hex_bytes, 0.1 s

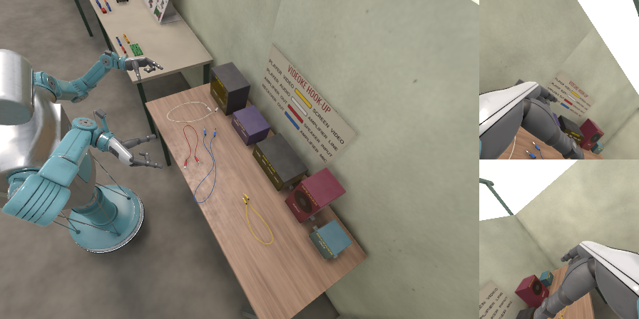R -187 700 414, 91 26 33, 34 1 -94, 72, tips 15 -12 123, 15 105 124, 6 44 75. L -318 831 918, 66 6 -75, -75 10 -66, 72, tips 15 12 123, 15 -105 124, 6 -44 75. Base. Camera 1196, 11 86 50, 99 -13 0

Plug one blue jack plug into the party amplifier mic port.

7E084B81B7F07FA878401800800800800800800800800800800800800800800800412800800800800800800800800800800800800
